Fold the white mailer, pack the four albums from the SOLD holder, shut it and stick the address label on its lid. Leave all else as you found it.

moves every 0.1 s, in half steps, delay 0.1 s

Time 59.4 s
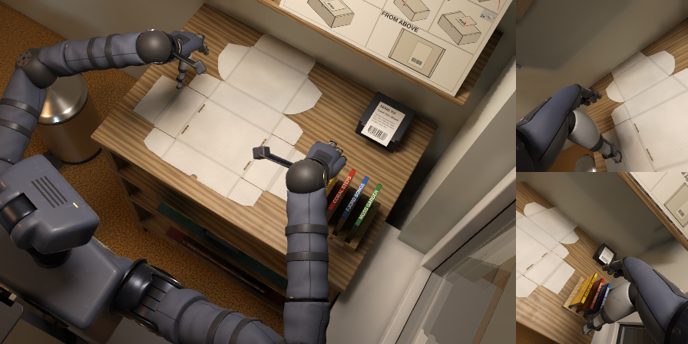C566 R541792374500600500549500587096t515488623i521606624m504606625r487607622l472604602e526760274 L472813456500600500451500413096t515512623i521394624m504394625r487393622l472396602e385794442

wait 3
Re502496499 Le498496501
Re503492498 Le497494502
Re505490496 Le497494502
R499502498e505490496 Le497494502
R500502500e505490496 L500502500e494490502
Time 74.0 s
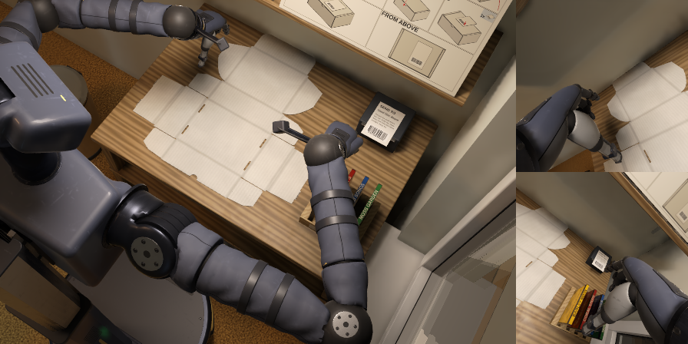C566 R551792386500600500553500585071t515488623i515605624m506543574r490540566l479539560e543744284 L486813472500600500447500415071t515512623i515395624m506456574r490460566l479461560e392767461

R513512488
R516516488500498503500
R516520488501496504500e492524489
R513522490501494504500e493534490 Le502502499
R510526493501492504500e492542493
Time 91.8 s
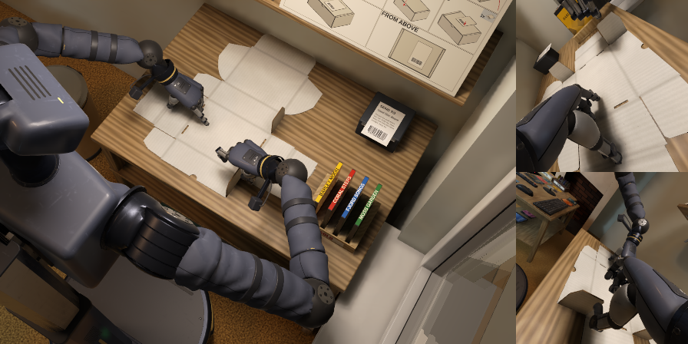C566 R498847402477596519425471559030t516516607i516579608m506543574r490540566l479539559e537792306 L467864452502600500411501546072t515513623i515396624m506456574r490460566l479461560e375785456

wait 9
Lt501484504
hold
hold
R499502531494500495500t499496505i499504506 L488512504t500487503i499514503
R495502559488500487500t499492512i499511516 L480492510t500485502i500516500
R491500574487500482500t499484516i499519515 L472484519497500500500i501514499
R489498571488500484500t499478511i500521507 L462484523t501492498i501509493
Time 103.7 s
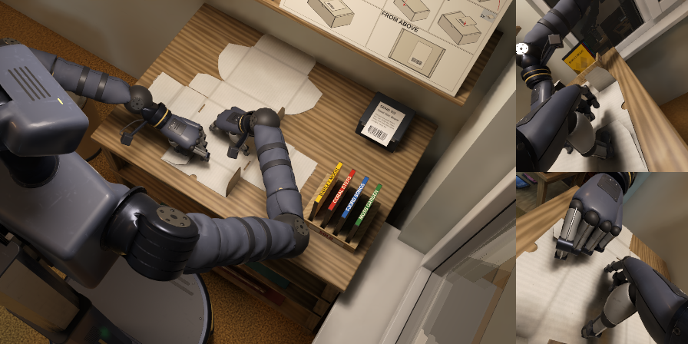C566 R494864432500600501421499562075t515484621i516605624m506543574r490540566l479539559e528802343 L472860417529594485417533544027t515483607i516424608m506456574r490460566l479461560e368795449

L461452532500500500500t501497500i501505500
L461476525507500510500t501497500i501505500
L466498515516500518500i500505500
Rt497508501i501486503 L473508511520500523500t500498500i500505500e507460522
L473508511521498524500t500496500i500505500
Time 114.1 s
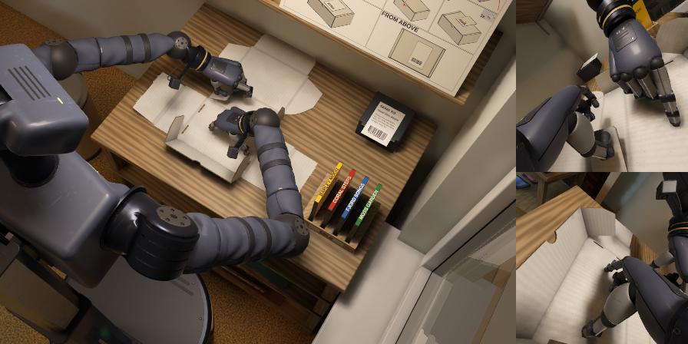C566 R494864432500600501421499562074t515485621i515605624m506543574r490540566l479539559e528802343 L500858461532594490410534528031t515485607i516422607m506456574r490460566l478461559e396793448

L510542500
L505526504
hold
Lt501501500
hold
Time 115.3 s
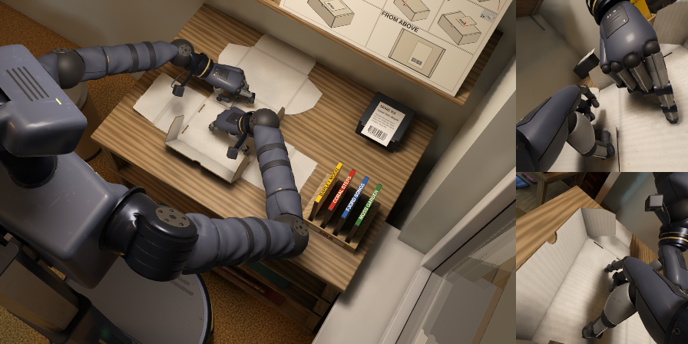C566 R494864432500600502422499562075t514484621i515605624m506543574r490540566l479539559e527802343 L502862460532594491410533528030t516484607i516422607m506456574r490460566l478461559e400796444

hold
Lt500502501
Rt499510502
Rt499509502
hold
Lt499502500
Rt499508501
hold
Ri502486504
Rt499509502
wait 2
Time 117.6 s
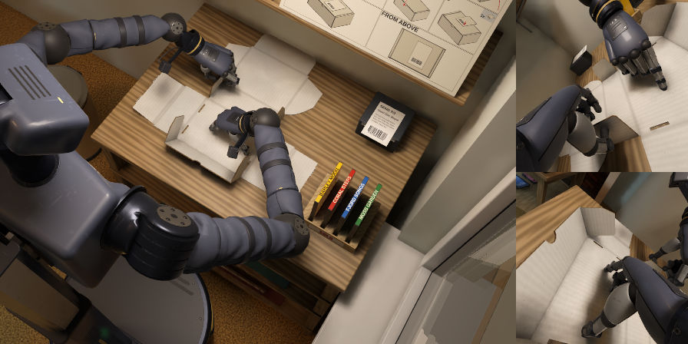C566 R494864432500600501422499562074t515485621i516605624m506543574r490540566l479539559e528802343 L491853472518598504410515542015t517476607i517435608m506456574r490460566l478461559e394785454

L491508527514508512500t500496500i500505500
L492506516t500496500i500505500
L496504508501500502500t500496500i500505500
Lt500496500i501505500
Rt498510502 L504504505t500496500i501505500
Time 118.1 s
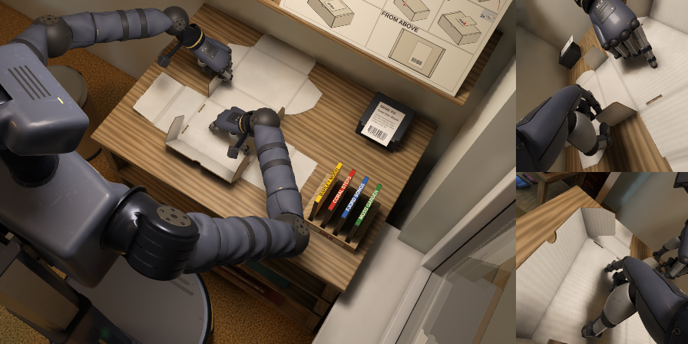C566 R494864432500600501421499562074t515485621i516605624m506543574r490540566l479539559e527802343 L487854477510598515412501547005t518470607i518442608m506456574r490460566l478461559e395781455

Lt500496500i501505500
Lt500496500
Lt500496500
Lt500499500
Lt501497497i501505497m500500499r500500499l501499500
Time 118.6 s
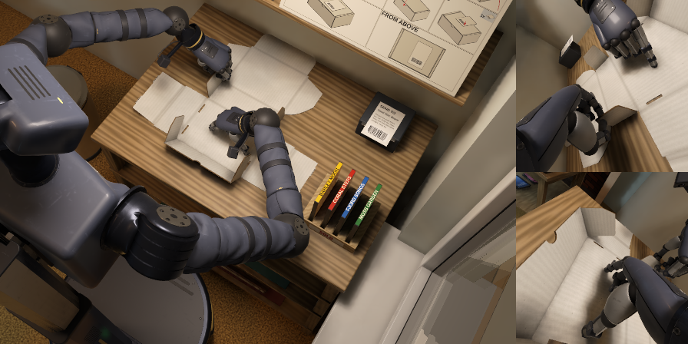C566 R494864432500600501421499562074t515485621i515605624m506543574r490540566l479539559e527802343 L487854477510598515412501547000t517464607i519448608m506456574r490460566l478461559e395781455

Lt501492494i502510493m500500497r500500497l501499498
L502504503t501487492i502513491
Ri500486503 L499498498502500499500m500500497r500500497l501500497
L492494493503500498500t502486493i503513491m500500497r500500497e476486515
Rt498510503 L486490485505500496500m500500497r500500497l500500498e463482518
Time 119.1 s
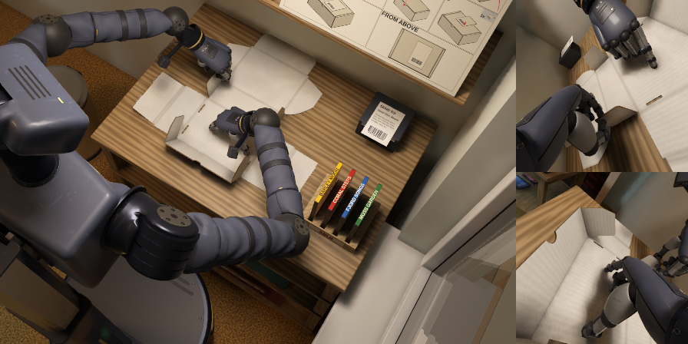C566 R494864432500600501421499562074t515485621i516605624m506543574r490540566l479539559e527802343 L487853477510598516412502547000t517463606i520449608m506456571r490460563l479461557e394781455

L483488478508500497500i503514490m500500497r500500497l500500498
L479490473509500496500m500500497r500500497l500500498
L477494470508500494500
Rt498511502 L475498467508498494500m500500497r500499498l500499498
Rt498510502 L472504463509498496500
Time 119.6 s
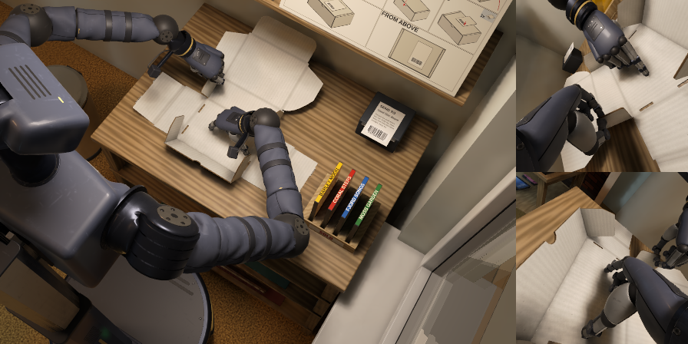C566 R494864432499600502421498562075t515484621i515604624m506543574r490540566l479539559e527802343 L483849471515596523412502548000t518463607i519449608m507456566r490460559l479461553e383776459

L472510463509500496500
Rt498509501 L473516465506500495500m500499499r500499499l500499499
Rt498508501 L475522467506500495500
L476526468508500497500
L478530471509500496500r499499499
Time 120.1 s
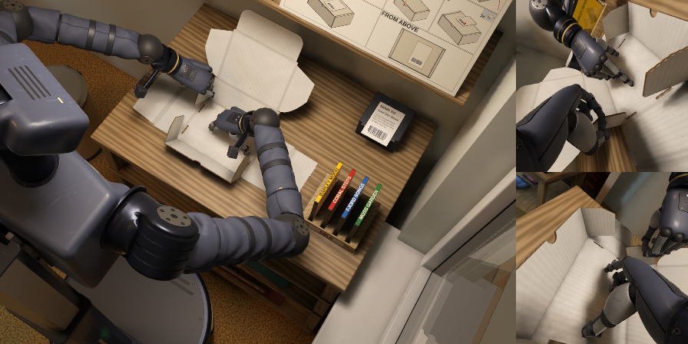C566 R494864432500600501421499562074t515485621i515605623m506543574r490540566l479539559e527802343 L477850461521593531412504548000t517463607i519449608m507455563r490459557l478459551e374775460

L483532478506500495500
L486528485503498498500
L494522495503498500500
L497518500
hold
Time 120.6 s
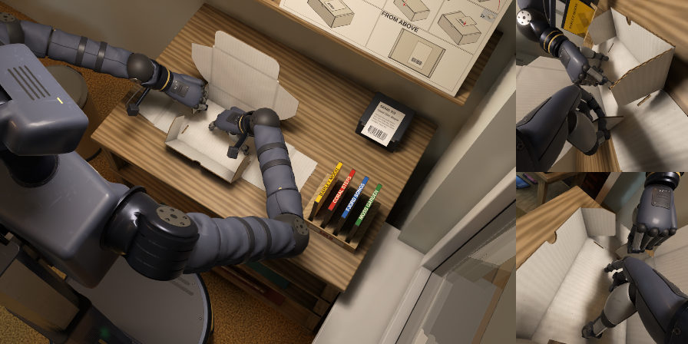C566 R494864432500600501421499562075t515485621i515605623m506543574r490540566l479539559e527802343 L473855455525590537412504548000t517463607i519449608m507455563r490458556l478459551e368782457

Rt498509502
hold
hold
hold
hold
hold
Rt498510502
hold
hold
Rt499510502
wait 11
R504530495t499512504i501486504
R504496495t500520504i500481502 L499512506
R504456495t501522498i500481497 L498514504
R503420498i500486494e530466497 L497516502
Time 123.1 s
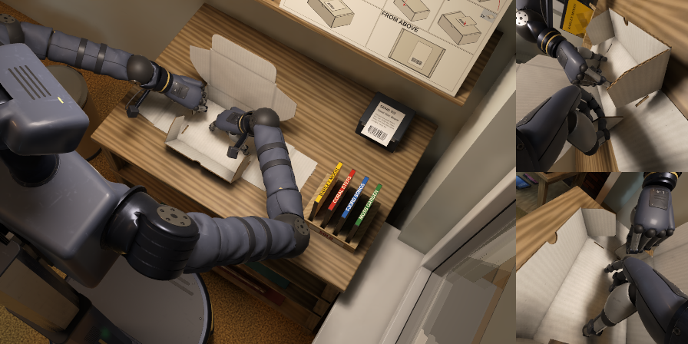C566 R494863431500600500421500562064t514492624i515600625m506543574r490540566l479539559e528801343 L473855455525590537412504548000t518463606i519449607m507455563r490458556l478459551e368783457

R504404495501500502500t501509489i501490483 L494514499
R514428472510498510500t501509486i500497492
R529460448520496517500t500505491i500498493
R538478434526496521500t499501498i500501500
R538480431527496522500t500508500i501491498m500500498r500500499l500500499
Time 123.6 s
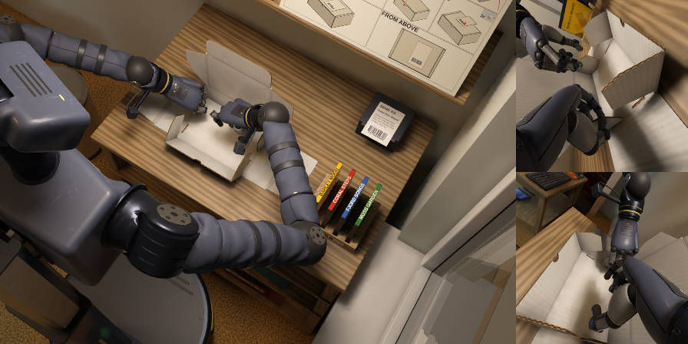C566 R497845426494600507421491560033t516514609i515581611m506543574r490540566l479539559e536795333 L473856455525590537412504548000t518463607i519449608m507455563r490458556l478459551e367784456

R537480432527494522500t500502497i500498497m500501500r500500501l501500500
R534482439523494520500t500505499i500495498m500500499r500500499
R522490463514496512500t501510497i502490495m500500497r500500497l500500498
R509498486t500498499i500503499m500500501r500500501l500500501
R502502499501500502500r500500502l500500501
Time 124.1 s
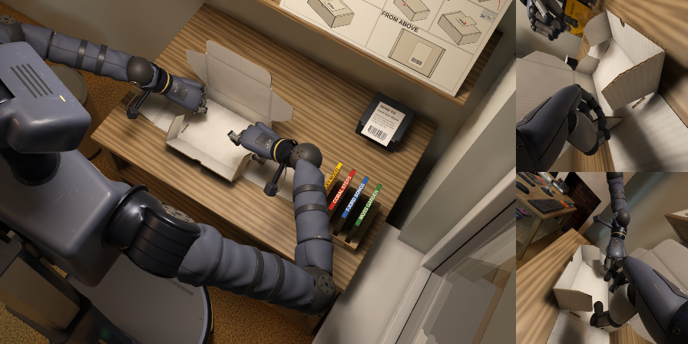C566 R506839411476593527422465552021t516521608i517572607m506543572r490540564l479539558e537792311 L473856455524590537412504548000t518463607i519449608m507455563r490458556l478459551e368784456

Ri499508501
hold
hold
hold
R497500500
R496498498
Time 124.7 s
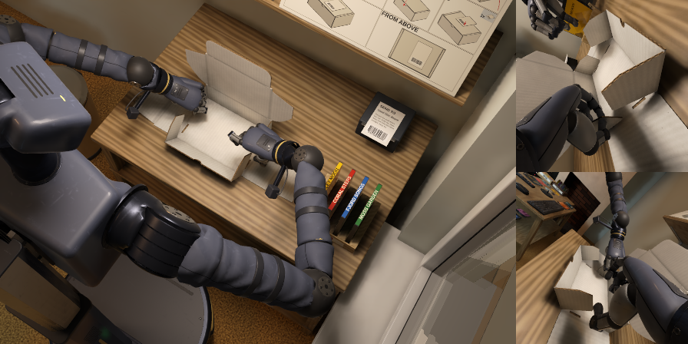C566 R506839411476593527422464552030t516516607i516578607m506544574r490540566l479539559e537792310 L473857455524590537412504548000t518463607i519449608m507455563r490458556l478459551e368784456

hold
hold
R500514500i500498500
R500528500t501504499i501495500
R498534501
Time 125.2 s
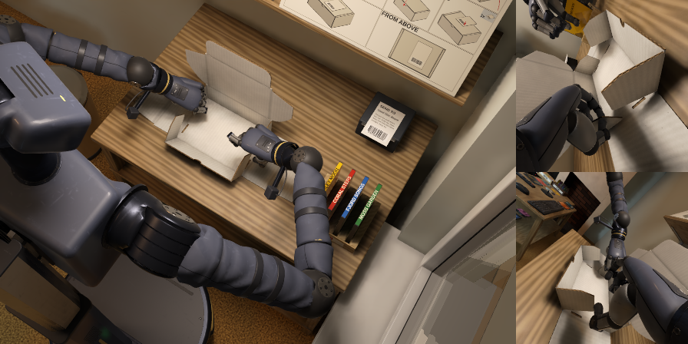C566 R505841410476593527422464552029t516516607i516577607m506544574r490540566l479539559e537793310 L473857455524590537412504548000t518463607i519449608m507455563r490458556l478459551e368784456

R500532503t501506499i501495500
R498532501i500495500
R500530500i500495500
R500520500i500495500
Rt500501500i500495500
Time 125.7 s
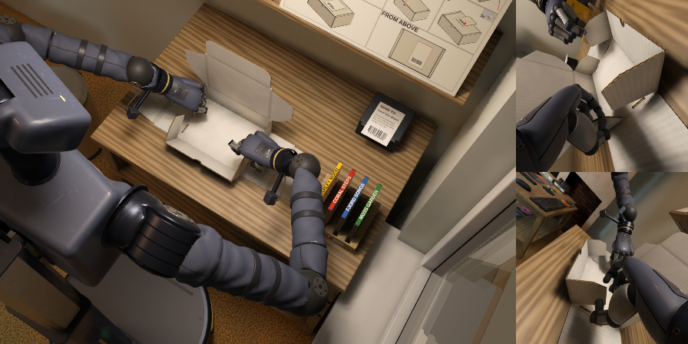C566 R505849410476593527422464552018t517523606i517569607m506544574r490540566l479539559e534796311 L473857455524590537412504548000t518463607i519449608m507455563r490458556l478459551e368784456

Rt500503500i500495500
Rt500504500i500495500
Rt501504500i501495500
Rt501504500i501495500
Rt501504500i501495500
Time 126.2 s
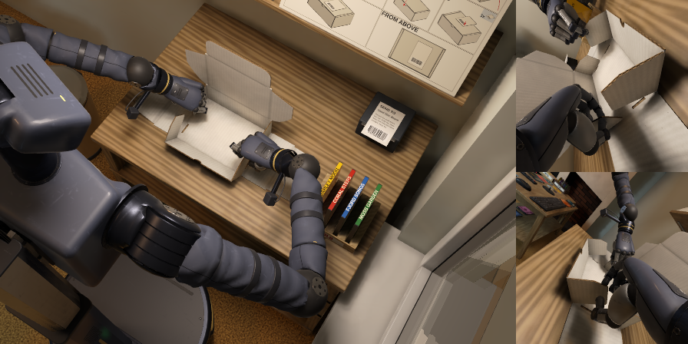C566 R505849410476593527422464552010t517527606i518561608m506544574r490540566l479539559e534797311 L473857455524590537412504548000t518463607i519449608m507455563r490458556l478459551e368784456

Rt500504500i500495500
Rt500504500i500495500
Rt500504500i501495500
Rt500504500i501495500
Rt500504500
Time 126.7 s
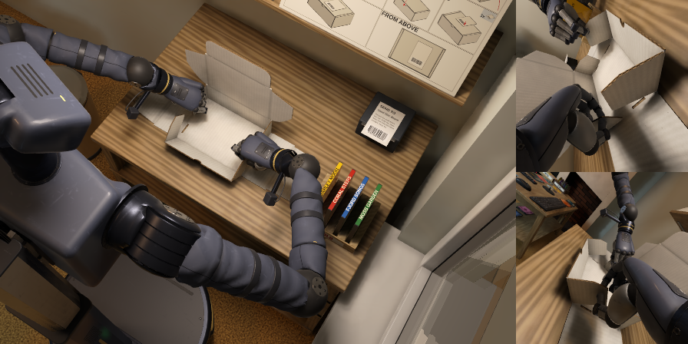C566 R505849411476593527422464552000t518534606i519553608m506544574r490540566l479539559e534797311 L473857455524590537412504548000t518463607i519449608m507455563r490458556l478459551e368784456

Rt500504500
Rt500502499i500497498m500500499r500500499
R502504506498500501500t501506496i502492495m500500497r500500497l500500498
R507508512495500504500t501511493i502488491
R513512520492500506500t501512493i500487491m500500497r500500497l501500497
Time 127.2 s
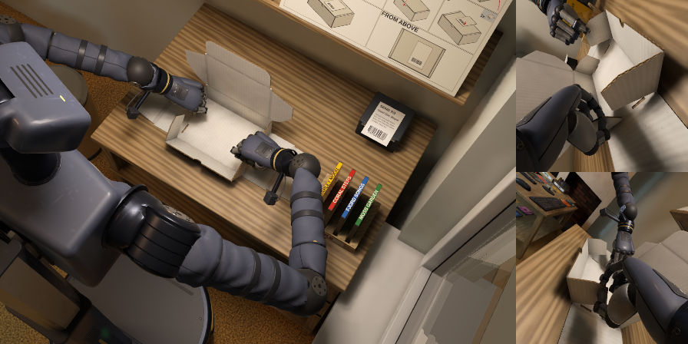C566 R506850411475593527423464553000t519536606i524551608m506544572r490540564l479539558e534797311 L473857455524590537412504548000t518463607i519449608m507455563r490458556l478459551e368784456

R517518525490500507500t500513493m500500497r500500497
R517522525489498508500i501487491m500500497r500500497l501501498
R515524524487498510500m500500497r500500497l500500498
R514526522487500510500m500500497r500500497l500500498
R512526519490500507500
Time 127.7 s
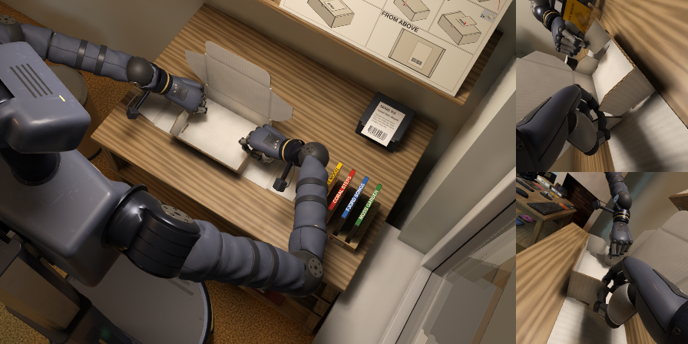C566 R509854417469593517425465556000t518537605i519551607m506544568r491540560l479540555e533800322 L473857455524590537412504548000t518463607i519449608m507455563r490458556l478459551e368784456

R510524513494500505500m500500497r499501498l500501498
R506522508497500502500
R502518503498498501500
R500516500m500501498r500501498l500501498
hold
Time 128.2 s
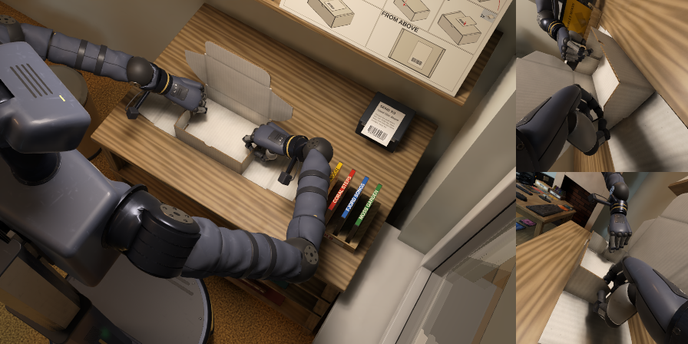C566 R511858420465593513426465558000t519537605i519552607m507544564r490541558l478541552e531801329 L473857455524590537412504548000t518463607i519449608m507455563r490458556l478459551e367784456

Lt501487492r500499499
Rr500502499
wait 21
L501504504t501488493i503512492
L502502506500500500500t500495497i501506497
L502500506t500501500i500499500
